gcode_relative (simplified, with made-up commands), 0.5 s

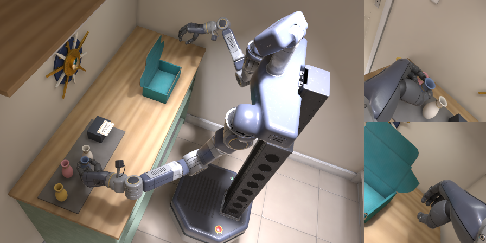R 473 -473 176, 41 9 -91, 89 18 42, 24, tips 15 27 124, 21 66 125, 4 66 126, -12 67 122, -28 69 109. L 598 398 142, 71 -63 -32, -67 -74 -4, 7, tips 15 -31 124, 17 -63 125, 6 -44 69, -10 -40 61, -21 -40 55. Base. Camera 192 903 1234, 8 -62 -78, -94 -31 14

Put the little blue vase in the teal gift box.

T1 G91 G1 X0.1 Y0.2 Z0.3 A0.0 B0.0 C0.0 S23.9
T2 G91 G1 X-31.4 Y-30.8 Z66.2 A13.1 B-5.3 C-13.2 S0.0
T2 M100 (thumb) 1.1 -4.1 -2.0
T2 M100 (index) 1.4 4.2 -2.1
T2 M100 (middle) 0.1 -0.1 -4.4
T2 M100 (ring) 0.2 -0.9 -4.0
T2 M100 (little) -0.5 0.2 -1.4
